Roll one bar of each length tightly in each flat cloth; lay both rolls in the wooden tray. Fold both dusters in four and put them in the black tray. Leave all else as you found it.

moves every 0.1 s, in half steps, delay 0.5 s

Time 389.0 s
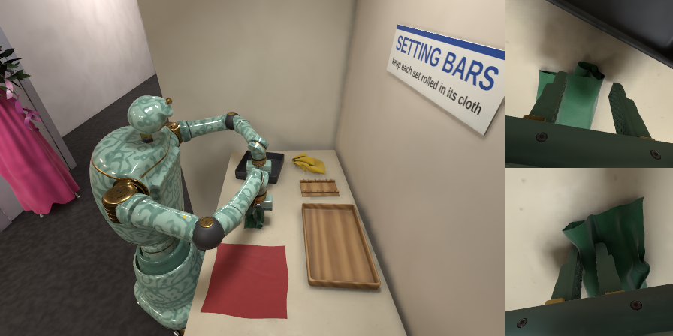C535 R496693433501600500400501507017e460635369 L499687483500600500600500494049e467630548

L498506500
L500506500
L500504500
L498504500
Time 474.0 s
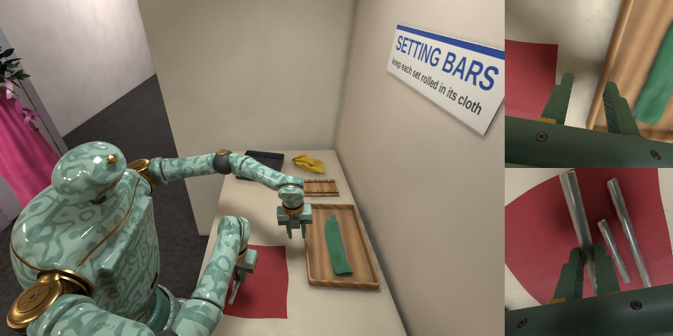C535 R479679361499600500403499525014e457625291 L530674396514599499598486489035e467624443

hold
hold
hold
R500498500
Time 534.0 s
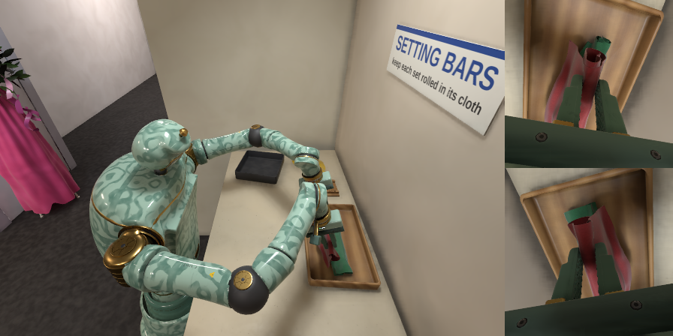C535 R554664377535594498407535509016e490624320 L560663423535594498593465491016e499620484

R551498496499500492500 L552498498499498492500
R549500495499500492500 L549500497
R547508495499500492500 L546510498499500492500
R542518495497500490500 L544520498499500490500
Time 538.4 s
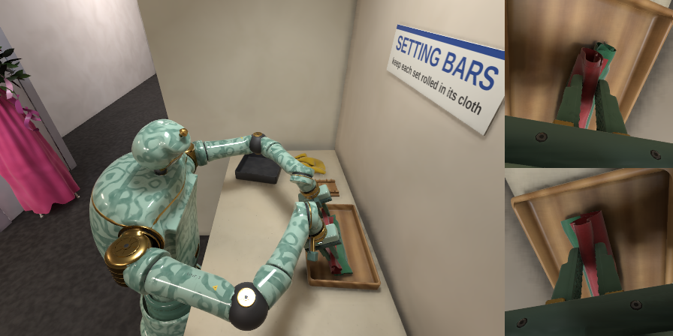C535 R556678377547588498412547509016e489635318 L562678423547588497588453491016e499630487

R489500499501500502500 L488500502
R487500500 L486502502501500502500
R487500500 L486502502
R485502501 L486502502
R485502501499502503500 L486502502501498502500
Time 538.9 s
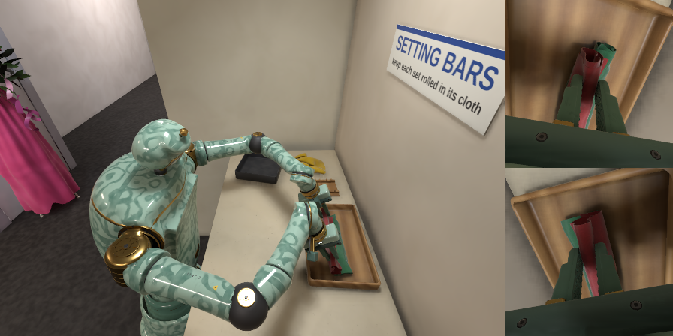C535 R556678377547588498412547509016e489635318 L562678423547588497588453491016e499630487

R487502500 L488502502
R489502499 L488504502
R487502500e498494494 L488504502
R487502500501500502500 L485504501501500502500
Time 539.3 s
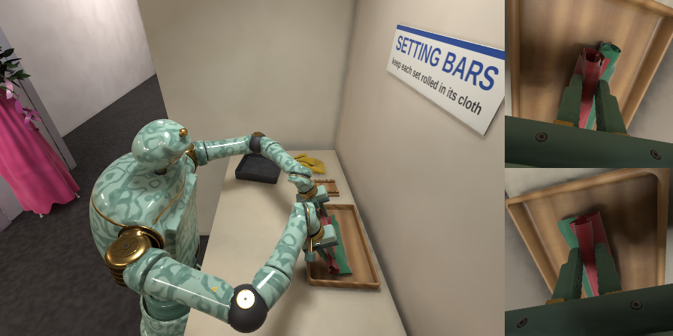C535 R554679377546589498412546509016e489635317 L559679423546589497588454491016e498630488

R487502500 L486502502
R487504500 L488504502
R488504502 L488504502
R487504500501500502500 L488504502501500502500
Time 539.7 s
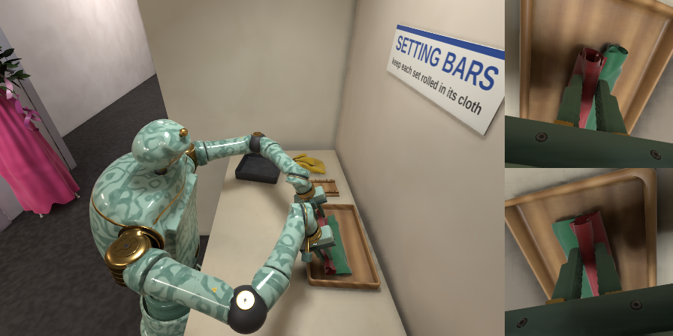C535 R551680377545589497411545509016e488636316 L557680423545589497589455491016e498631488

R487502500 L488502502
R487502500499500503500 L487502500
R487502500 L485502501501500502500
R488502502 L488504502
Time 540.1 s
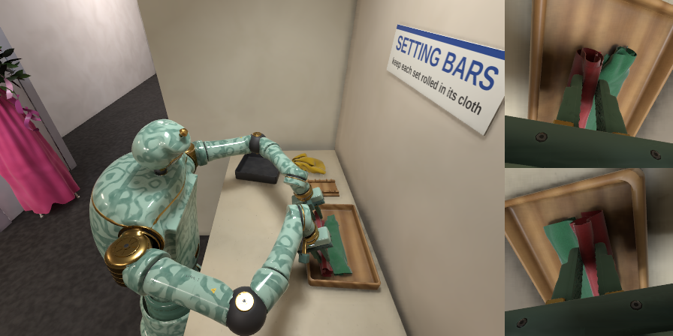C535 R549682377544590498411544509016e488635315 L555682423544590497589456491016e498631489

R490502501 L490502501
R494500500501500502500
hold
hold
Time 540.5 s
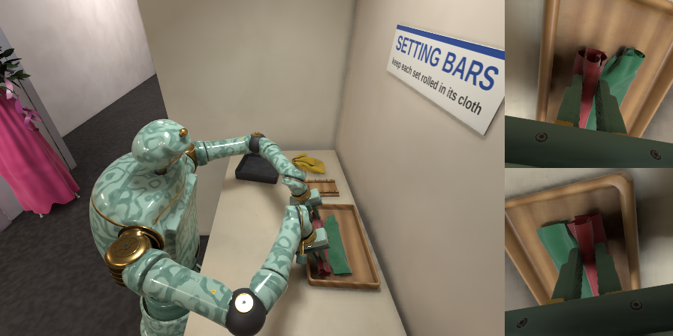C535 R546683377543590497410543509016e488636315 L552683424543590497590457491016e498632490

hold
L500496500
R502496499501500502500 L504498501501500504500
R506496500502500506500 L506498500500500506500
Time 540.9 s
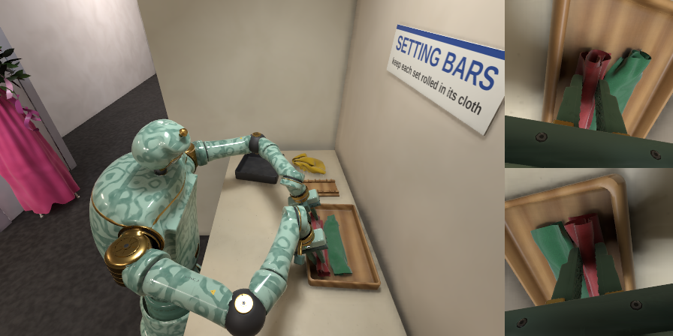C535 R545684377542591498410542509016e487636314 L551684424542591497590458491016e498632491

R508498499501500508500 L508498499501500508500
R508498499501500508500 L508498499501500508500
R508498499501500508500 L508498499501500508500
R508500499501500508500 L506500500501500508500
R506502500501500508500 L506502500500500506500
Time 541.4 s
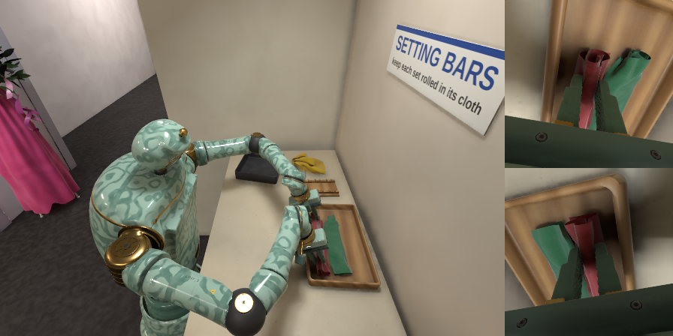C535 R546683377541591498409541509016e488636314 L552684424540591498591460491016e498632490

R506504500501500508500 L508504499500498506500
R506504500501500508500 L508504499501500508500
R506504500501500508500 L506502500501500508500
R506504500501500508500 L506502500501500508500
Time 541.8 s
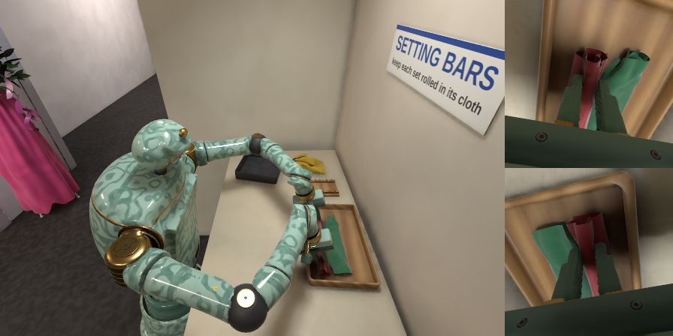C535 R548684377535594498407535509016e489635317 L554684423534594498593466491016e498632488

R506502500501500508500 L506504498501500508500
R504502499501500508500 L504504499501500508500
R504504499501500508500 L504504499501500508500
R503504501501500508500 L504504499501500508500
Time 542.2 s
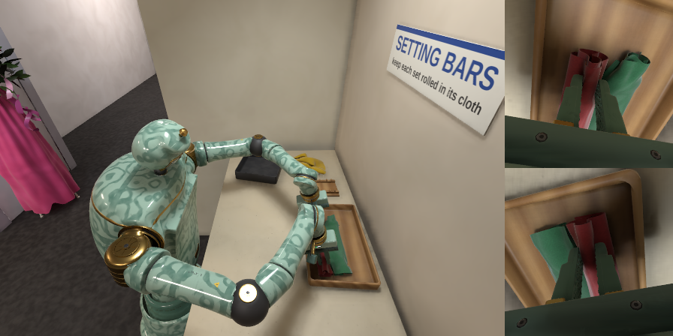C535 R550685377528596498405529509016e490636320 L556685423528596498595471490016e499632485

R504504501501500508500 L504504501501500508500
R504504501502500508500 L502504499501498508500
R503504501502500508500 L502504499501498508500
R502504499501500508500 L504508499501500508500
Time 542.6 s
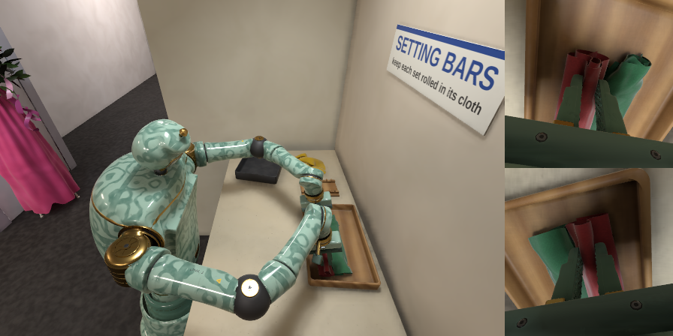C535 R551686377522597499403522509016e491636323 L557686423522597498597478490016e500632481

R503508501501500508500 L504510499501500508500
R500498500500500500500 L500498500499500498500
hold
hold
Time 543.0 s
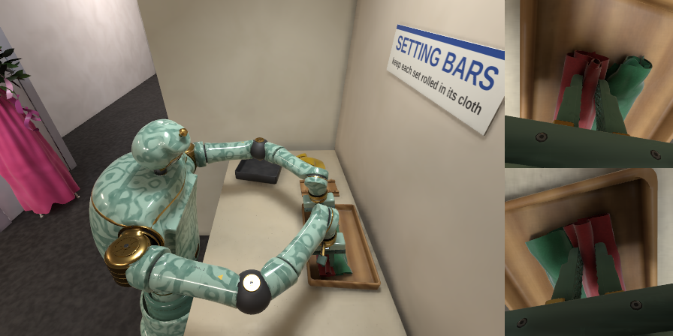C535 R553687377516599500402516510016e492636326 L558687423516599499598484491016e501632478

L498500501
hold
hold
hold
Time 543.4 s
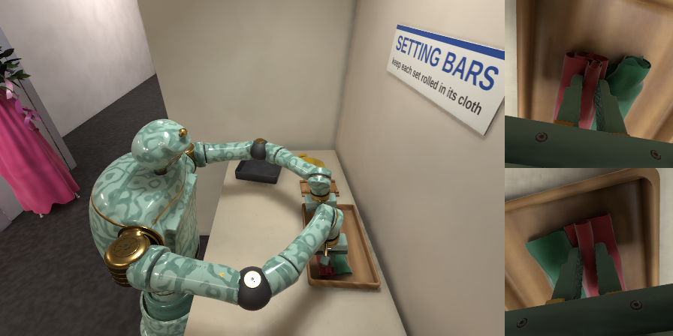C535 R553688377514599499401514509016e492636327 L559687423514599499598486490016e501632476

hold
hold
hold
hold
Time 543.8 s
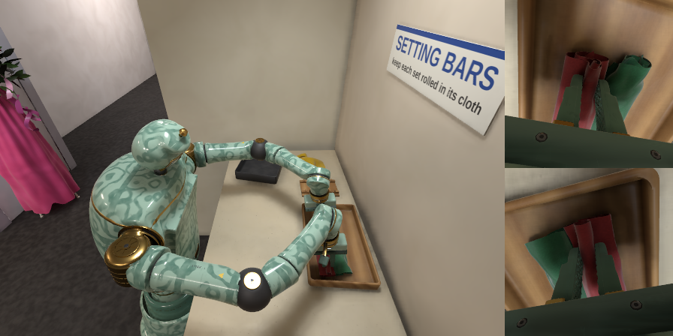C535 R553688377514599499401514509016e492636327 L559687423514599499598486490016e501632476

hold
hold
hold
hold
hold
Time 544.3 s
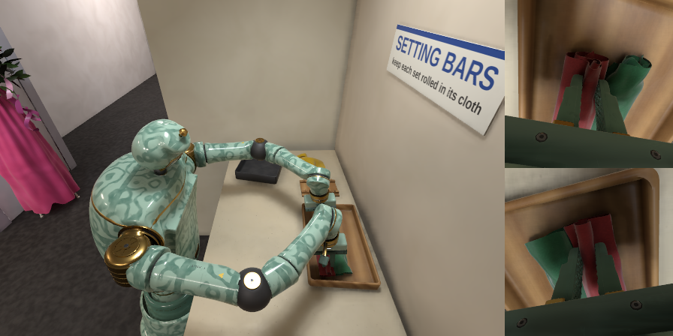C535 R553688377514599499401514509016e492636327 L559687423514599499598486490016e501632476

hold
hold
hold
hold
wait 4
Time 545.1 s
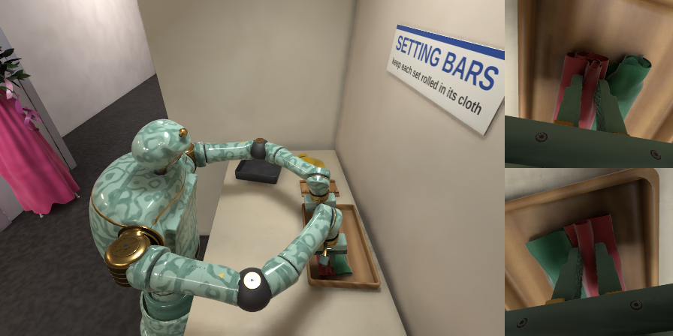C535 R553688377514599500401514509016e492636327 L559687423514599499598486490016e501632476

hold
hold
hold
hold
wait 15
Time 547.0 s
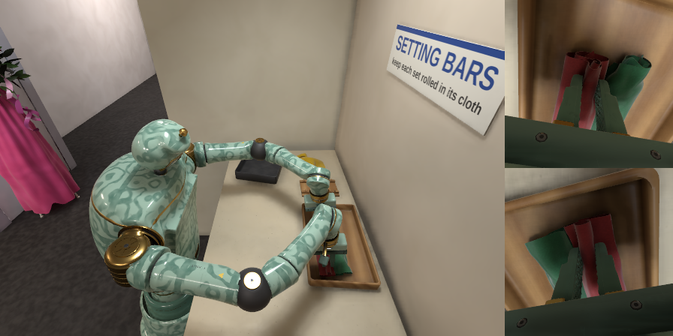C535 R553688377514599500401514509016e492636327 L559687423514599499598486490016e501632476

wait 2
R498500501500500500510 L500500500501500502510
R498500501500500500504 L500500500501500502504
L498498501500500500497
R498498501500500500504
R498498501 L498498501
hold
R500500500500500500503 L499500498500500500504
hold
